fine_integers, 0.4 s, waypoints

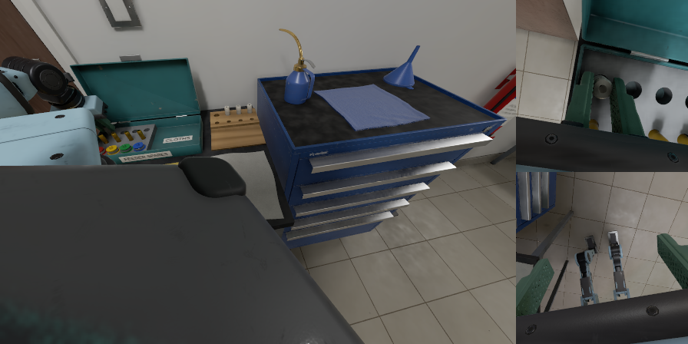R 499 -117 346, 1 0 -100, 0 -100 0, 110. L 46 776 51, 17 36 -92, 91 -42 0, 19. Base. Head 54 49. Camera 177 64 395, 38 54 -75, 81 -58 0
49912,-11727,34575,-31388,-13,-192,11000,4614,77622,5115,-24312,-15540,-5018,1871,0,0,0,9504,8515

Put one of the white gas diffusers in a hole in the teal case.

49935,-11715,34519,-31419,-6,-15,11000,4598,77585,4145,-24190,-15686,-4962,1385,11,-24,2,9503,8511
